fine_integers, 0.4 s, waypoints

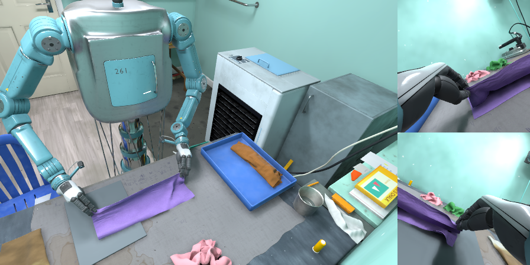R 408 -283 56, 59 37 -72, 77 -1 63, 0, tips 14 43 125, 22 48 125, 6 49 126. L 410 81 53, 59 -38 -72, -77 0 -63, 0, tips 15 -43 123, 22 -52 124, 5 -52 124. Base. Camera 945 -253 814, -62 46 -64, 53 84 9
40769,-28330,5624,17984,20495,10597,0,1426,4320,12539,2235,4836,12508,626,4897,12613,40957,8056,5347,-17945,20563,-10664,0,1507,-4328,12255,2151,-5160,12430,465,-5185,12355,0,0,0

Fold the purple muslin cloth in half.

39825,-28279,3969,17101,19780,10977,54,1809,7089,11392,1861,3161,11698,457,3883,12035,39955,8003,3600,-17010,19826,-11127,0,1725,-6113,11445,1993,-3918,11853,482,-4780,12225,0,0,0
